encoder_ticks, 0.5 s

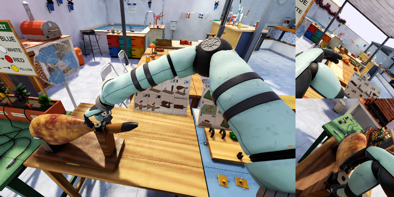R joints 111 39 -108 94 113 -30 20, 491 35 282, 0 0 -100, 50 87 0, 33, tips 12 16 105, 18 62 106, 4 63 105. L joints 71 81 -74 73 -149 -58 0, 570 307 457, -7 -100 -6, -100 7 -6, 81, tips 12 18 99, 18 -97 100, 4 -98 101. Torso joints 332. Base. Head -21 34. Camera 101 -30 677, 75 -30 -59, -36 -93 2
3312,2487,822,3115,3331,1706,2279,33,12,16,105,18,62,106,4,63,105,2858,2967,1203,2879,353,1384,2050,81,12,18,99,18,-97,100,4,-98,101,332,0,0,2048,1809,2434

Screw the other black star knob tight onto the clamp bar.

3312,2491,823,3117,3332,1705,2278,33,13,17,105,18,62,106,4,63,105,2858,2966,1203,2879,353,1384,2050,81,12,18,99,18,-98,99,3,-98,101,332,0,0,2048,1808,2435
